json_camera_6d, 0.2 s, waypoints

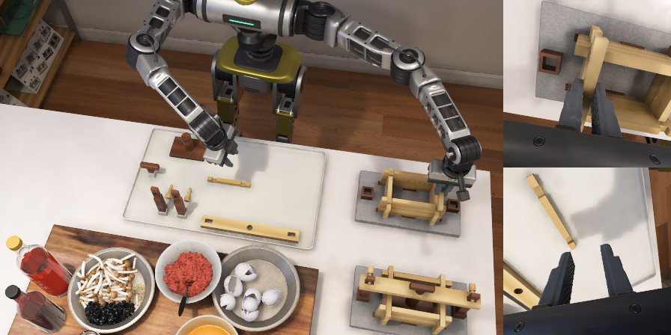R -59 -30 1531, 29 36 89, 34 -90 26, 31. L 525 64 1446, 4 51 86, -98 -15 13, 11. Base. Camera 1432, -4 -51 -86
{"right": {"position": [-0.059, -0.030, 1.531], "rotation": [-0.892, -0.230, 0.388, 0.344, -0.903, 0.257], "gripper": 0.031}, "left": {"position": [0.525, 0.064, 1.446], "rotation": [-0.193, 0.850, -0.489, -0.980, -0.146, 0.134], "gripper": 0.011}, "base": [0.000, 0.000, 0.000]}

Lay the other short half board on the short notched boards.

{"right": {"position": [-0.076, -0.022, 1.534], "rotation": [-0.946, -0.184, 0.268, 0.279, -0.883, 0.378], "gripper": 0.031}, "left": {"position": [0.524, 0.065, 1.447], "rotation": [-0.189, 0.850, -0.491, -0.982, -0.149, 0.120], "gripper": 0.000}, "base": [0.000, 0.000, 0.000]}
